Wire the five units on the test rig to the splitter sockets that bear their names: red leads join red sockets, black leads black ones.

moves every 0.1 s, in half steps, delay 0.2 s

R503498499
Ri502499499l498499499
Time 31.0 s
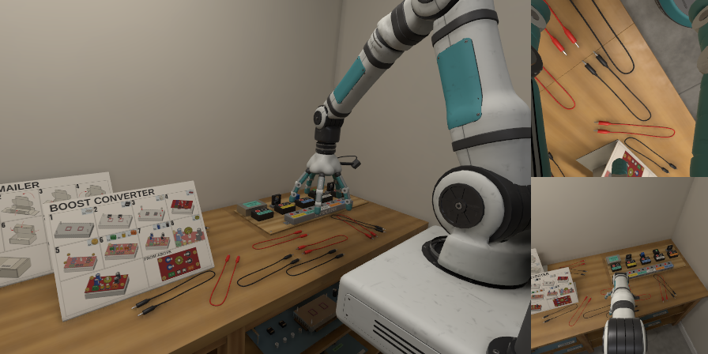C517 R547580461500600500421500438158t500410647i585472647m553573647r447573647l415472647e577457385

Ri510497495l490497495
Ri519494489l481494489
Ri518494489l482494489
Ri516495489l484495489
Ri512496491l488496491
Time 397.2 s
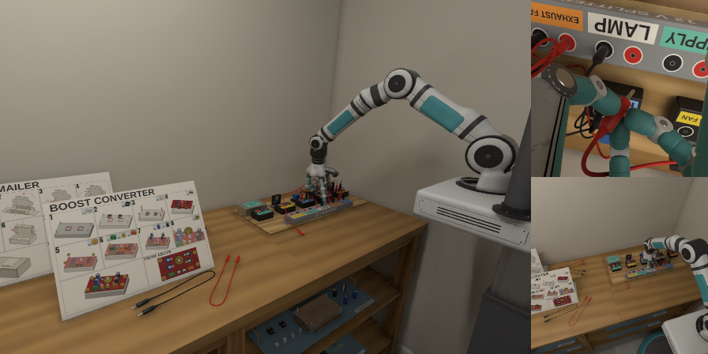C517 R568614583508598519402504519009t500488633i607465634m507510631r492511633l399467638e620490514

R503546499
R504534498
R503520499
R503508499
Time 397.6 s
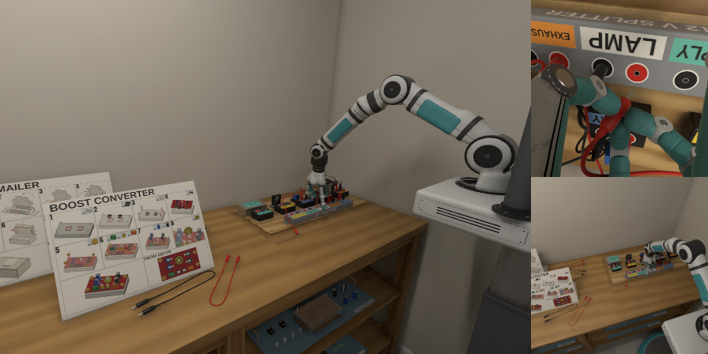C517 R569624583508598519403504522009t500488633i607465634m507510631r492511633l399467638e619495516

hold
hold
hold
R507506497501508506500
R512512496503516509500
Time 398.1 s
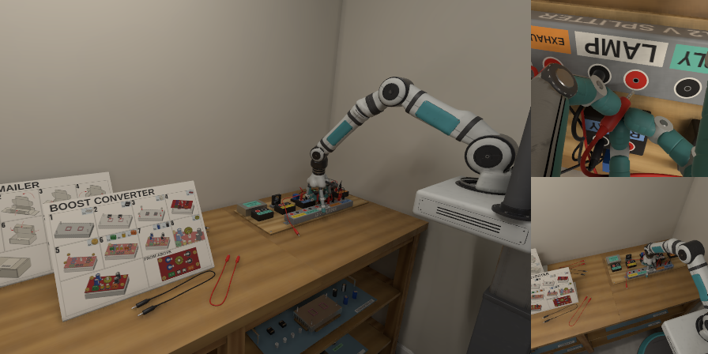C517 R570626583508598519403504522009t500488633i607465634m507510631r492511633l399467638e618496517

R509514497502514508500
R502510497
R502508497
R502504497
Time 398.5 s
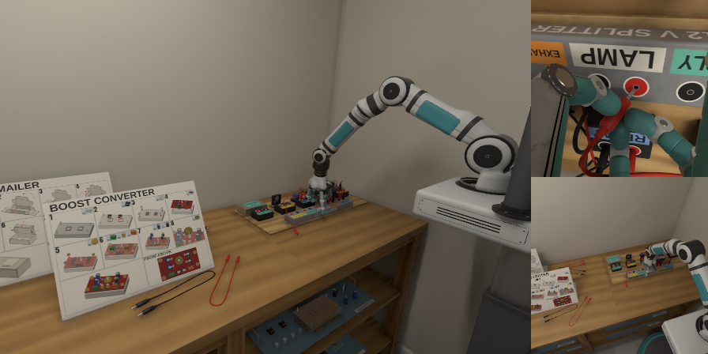C517 R571628583505598520404499530009t500488633i607465634m507510631r492511633l399467638e619496517

R501500496
R497498493
R496498492496500499500
R497500491491500499500
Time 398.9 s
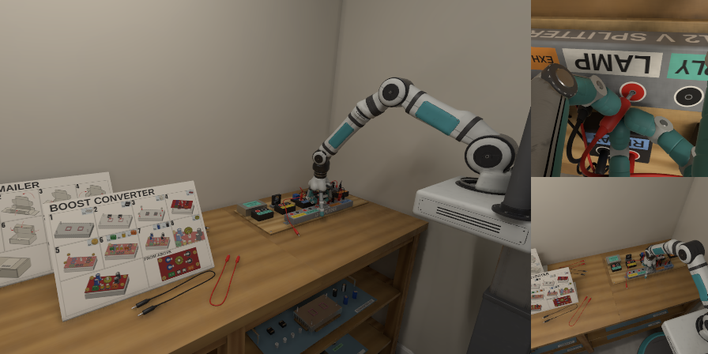C517 R570630582505598520405499530009t500488633i607465634m507510631r492511632l399467638e618497518

R498502489487500501500
R497502491484500502500
R498502492486500500500
R500502493488502499500
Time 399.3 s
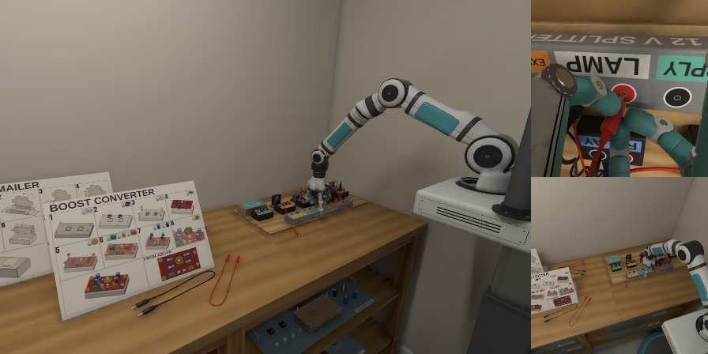C517 R569630580505599514405501530009t500488632i607465634m507510631r492511632l399467638e618498518

R501502496493502500500
hold
hold
hold
